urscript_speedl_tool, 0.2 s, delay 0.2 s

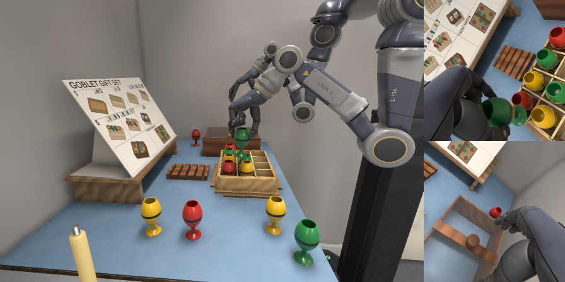R 149 111 986, 0 100 0, -100 0 9, 96, tips 15 -12 123, 21 106 124, 4 106 125, -13 107 122, -28 104 102. L 89 175 605, -8 99 -13, 85 0 -52, 26, tips 15 -17 124, 14 -72 125, 7 -44 63, -10 -42 57, -22 -41 51. Base. Camera 364, 0 30 95, 100 1 0

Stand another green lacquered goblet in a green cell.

speedl(in_tool([0.000, 0.000, 0.000, 0.00, 0.00, 0.00]), a=5) # right
rq_move(0) # right
set_thumb([0.000, 0.000, 0.000]) # right
set_index([0.000, 0.000, 0.000]) # right
set_middle([0.000, 0.000, 0.000]) # right
set_ring([0.000, 0.000, 0.000]) # right
set_little([0.000, 0.000, 0.000]) # right
speedl(in_tool([0.185, -0.083, -0.002, 0.08, 0.02, 0.47]), a=5) # left
rq_move(225) # left
set_thumb([0.000, 0.000, 0.000]) # left
set_index([0.000, 0.000, 0.000]) # left
set_middle([0.000, 0.000, 0.000]) # left
set_ring([0.000, 0.000, 0.000]) # left
set_little([0.000, 0.000, 0.000]) # left
set_base([0.000, 0.000, 0.00])
